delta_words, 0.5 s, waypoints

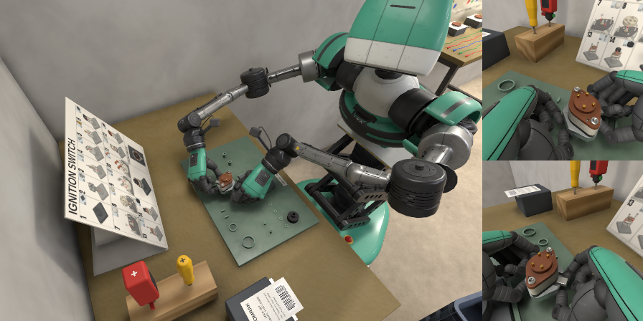R -64 717 533, 59 78 -20, -31 -1 -95, 1, tips 17 35 106, 18 58 108, 6 44 74, -10 40 66, -21 39 59. L -21 718 518, -58 79 19, 32 0 95, 1, tips 18 -36 106, 18 -59 108, 6 -44 74, -10 -40 66, -21 -39 59. Base. Camera 745, 0 74 67, 100 0 0

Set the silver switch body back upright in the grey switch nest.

R right 4 near 2 tipaway 0 close 1t500500500i500500500m500500500r500500500l501500500 L left 5 away 2 tipaway 0 close 1t501500500i499500499m500500500r500500499l500500500 B500500500
